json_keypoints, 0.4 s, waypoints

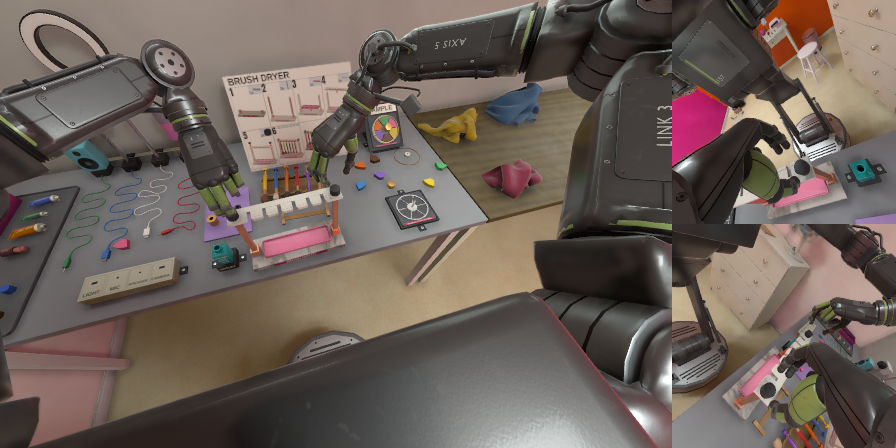R 449 -119 265, -1 0 -100, -29 96 0, 42, tips 15 18 124, 24 75 125, 6 76 125, -10 40 65, -21 38 58. L 438 124 266, 0 -1 -100, 98 19 0, 42, tips 15 -18 124, 23 -75 126, 6 -75 125, -10 -40 64, -22 -39 59. Base. Head -16 56. Camera 92 -20 623, 53 -15 -83, -27 -96 0
{"right": {"points": [449.5, -118.5, 384.7, 457.6, -148.6, 264.7, 439.7, -89.0, 264.7], "thumb": [14.7, 18.4, 123.8], "index": [24.2, 75.4, 125.3], "middle": [6.2, 75.8, 125.1], "ring": [-9.8, 39.6, 65.2], "little": [-21.5, 38.2, 58.2]}, "left": {"points": [438.2, 125.3, 385.7, 468.8, 129.7, 265.6, 407.7, 118.2, 265.8], "thumb": [15.4, -18.1, 124.3], "index": [23.2, -75.3, 125.7], "middle": [5.9, -75.2, 125.4], "ring": [-9.8, -39.6, 64.2], "little": [-21.7, -39.0, 58.9]}, "base": [0.0, 0.0, 0.000], "head": [-0.272, 0.984]}

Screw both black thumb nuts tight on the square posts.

{"right": {"points": [450.4, -118.6, 388.5, 458.3, -148.7, 268.5, 440.3, -89.1, 268.5], "thumb": [15.0, 17.7, 123.8], "index": [23.9, 75.7, 124.9], "ring": [-9.8, 39.7, 65.2], "little": [-21.4, 39.2, 59.0]}, "left": {"points": [438.9, 125.0, 389.9, 469.3, 129.5, 269.8, 408.1, 117.9, 270.0], "thumb": [15.4, -18.1, 124.1], "index": [23.2, -75.6, 125.2], "middle": [5.9, -75.4, 125.6], "ring": [-9.8, -40.6, 66.5], "little": [-21.6, -39.0, 59.1]}, "base": [0.0, 0.2, 0.000]}
